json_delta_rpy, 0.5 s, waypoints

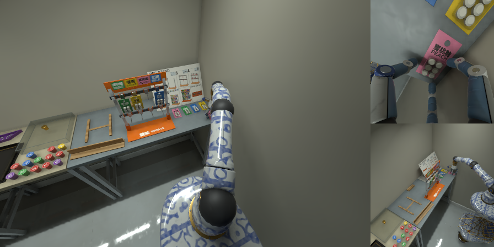R 607 -348 23, 0 -5 -100, 0 -100 5, 68, tips 0 -42 146, 36 21 147, -36 21 146. Base. Head -22 48. Camera 14 121 739, 62 -25 -74, -38 -93 0

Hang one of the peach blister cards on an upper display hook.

{"arm": {"position": {"x": 0.6, "y": -0.8, "z": -6.0}, "rotation": {"roll": -0.1, "pitch": -0.2, "yaw": 0.0}, "grip": 0.39, "thumb": {"thumb_x": 0.0, "thumb_y": 8.0, "thumb_z": 0.0}, "index": {"index_x": -7.0, "index_y": -4.0, "index_z": 0.0}, "middle": {"middle_x": 7.0, "middle_y": -4.0, "middle_z": 0.0}}}
